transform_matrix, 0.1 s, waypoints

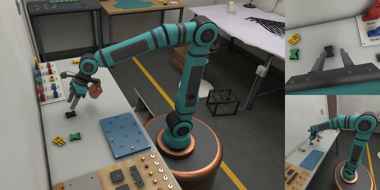R 573 -332 909, 46 -17 -87, -35 -94 0, 48. Base. Camera 1007 482 1632, -61 -51 -60, -66 75 4
matrix: 0.818 -0.350 0.456 0.573 -0.304 -0.937 -0.174 -0.332 0.488 0.004 -0.873 0.909; gripper: 0.048
base: 0.000 0.000 0.000

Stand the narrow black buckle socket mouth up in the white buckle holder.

matrix: 0.826 -0.343 0.447 0.573 -0.302 -0.939 -0.162 -0.314 0.475 -0.001 -0.880 0.888
